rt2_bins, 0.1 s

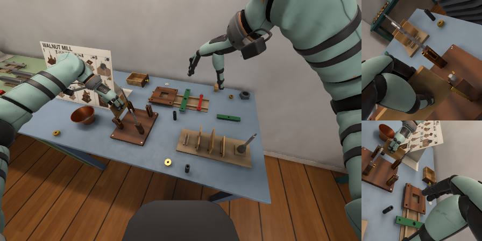R 458 -67 321, 1 0 -100, 64 77 1, 81, tips 13 -10 103, 18 89 104, 3 90 105. L 537 287 116, 0 -4 -100, 30 95 -4, 2, tips 13 -35 104, 18 -49 105, 3 -48 104. Base. Head 0 43. Camera 165 1 518, 60 0 -80, 0 -100 0

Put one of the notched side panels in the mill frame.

0 128 128 128 128 128 128 0 128 128 128 128 128 128 128 128 128 128 128 119 128 128 128 255 128 128 128 128 128 128 128 128 128 128 128 128 128 128
